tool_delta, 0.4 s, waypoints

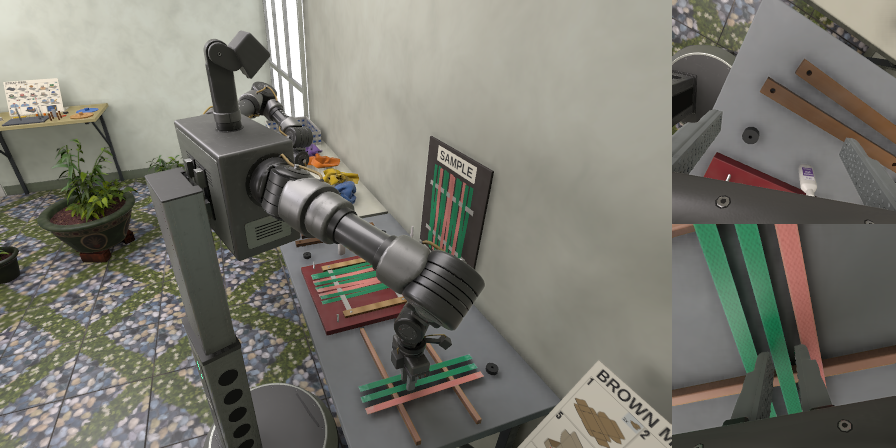R 163 861 654, 1 100 0, 30 0 -95, 21. L -162 731 1382, 0 100 0, 82 0 57, 110. Base. Camera 908, -1 51 86, 100 3 0

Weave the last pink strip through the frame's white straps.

R494527504500499500500 L500500500500500500500 B500500500
